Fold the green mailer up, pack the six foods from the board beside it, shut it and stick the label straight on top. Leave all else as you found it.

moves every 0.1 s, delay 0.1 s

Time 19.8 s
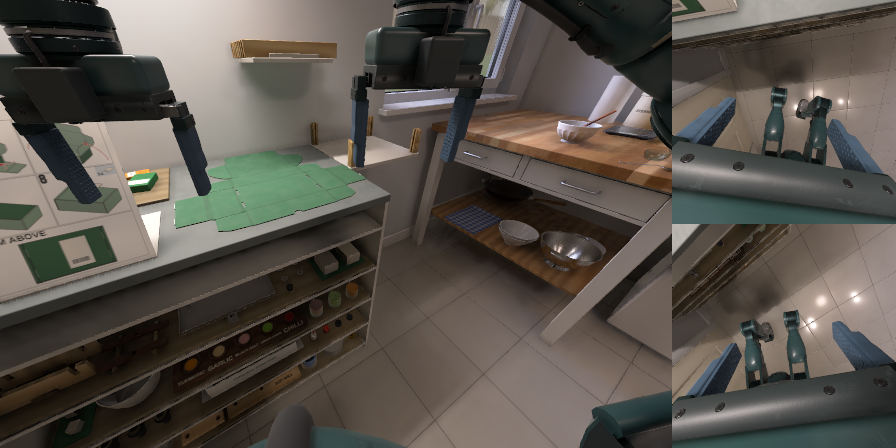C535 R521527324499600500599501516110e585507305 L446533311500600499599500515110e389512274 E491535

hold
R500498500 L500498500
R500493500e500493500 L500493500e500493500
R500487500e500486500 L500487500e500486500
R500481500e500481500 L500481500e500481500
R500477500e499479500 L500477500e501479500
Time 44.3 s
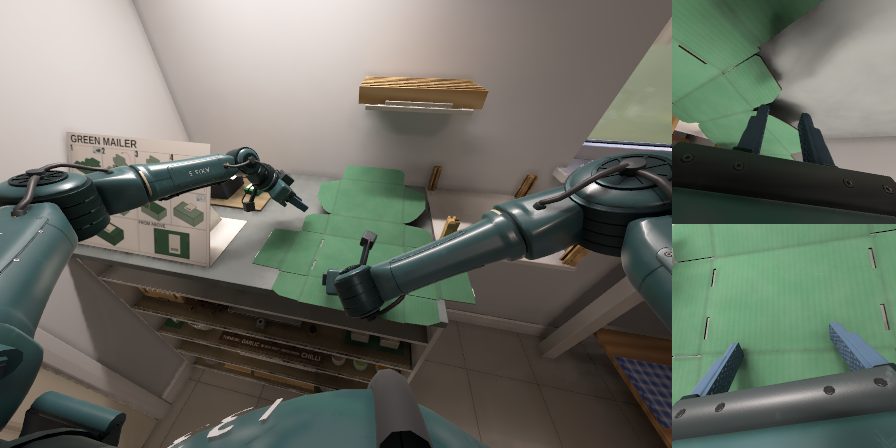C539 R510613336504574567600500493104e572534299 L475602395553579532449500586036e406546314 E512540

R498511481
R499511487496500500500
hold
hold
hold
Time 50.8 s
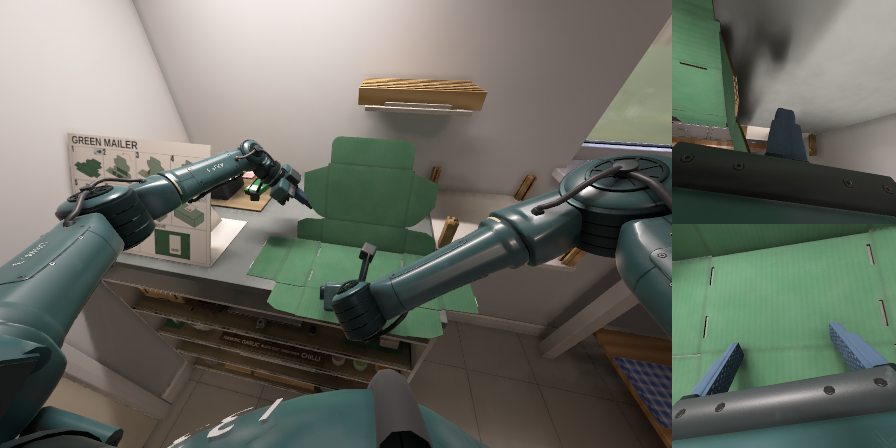C539 R509614330504575566600500494104e571535300 L482600391563577508503488599000e416554319 E512540

L485503493503507516500
L494502498
hold
hold
hold
hold
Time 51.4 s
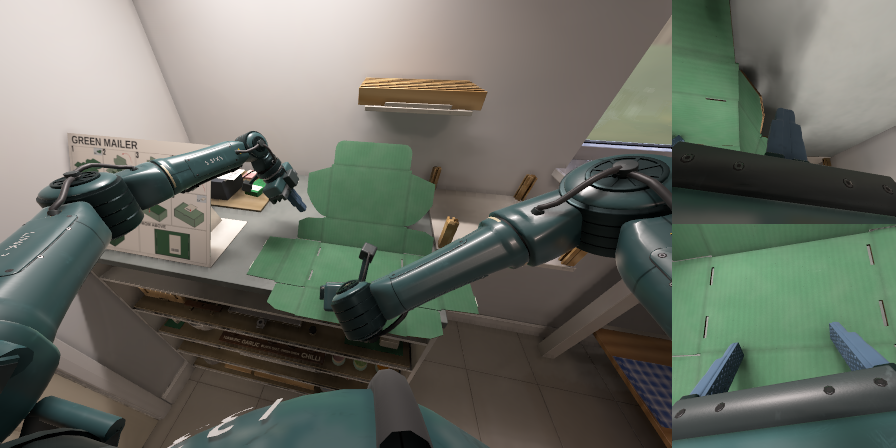C539 R509613330504575566600500494104e571535300 L476601388548588506514486598000e414548318 E512540

L501502501
hold
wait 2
L504511501
L508520501500499500500
L510525500
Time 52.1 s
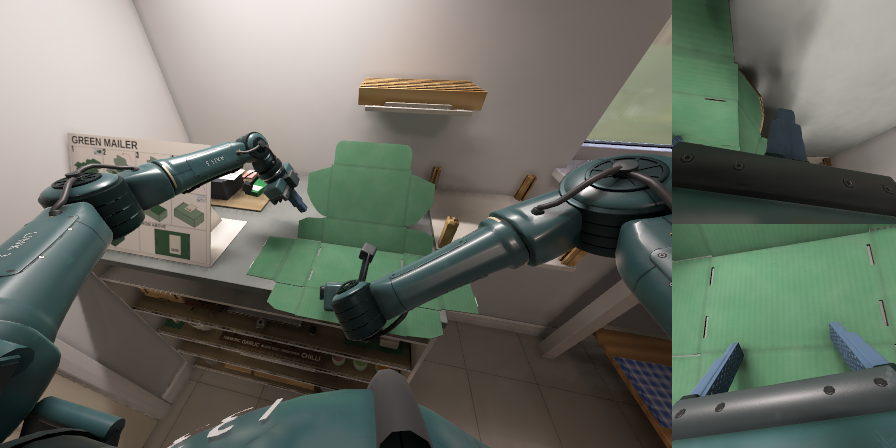C539 R509614330504575566600500494104e572535300 L477602388548587506514486598000e415549319 E512540

L509522498499498499500
L503513484498495495500
L497502469498491491500
L497493461496490488500
L503492461493491487500
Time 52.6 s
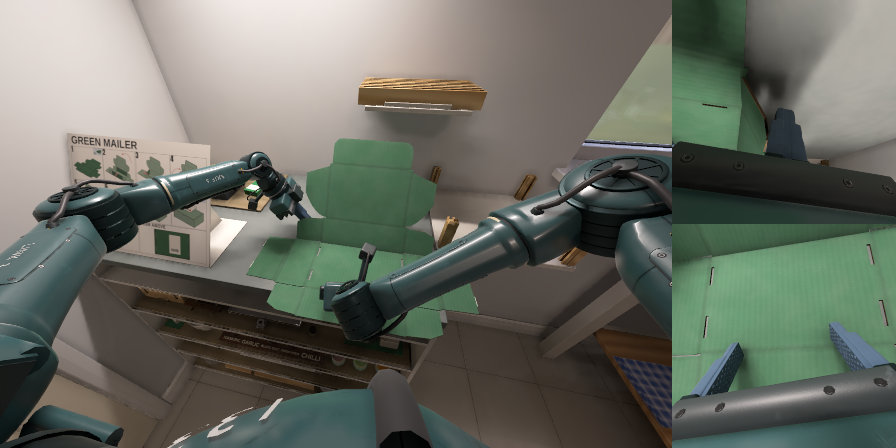C539 R509614329504575566600500494104e571535300 L480608382554584510505486599000e408553315 E512540

L514485471495491484500
L522487476497491485500e482500486
L526495481498492491500
L527501487500493498500
L524507493502496506500
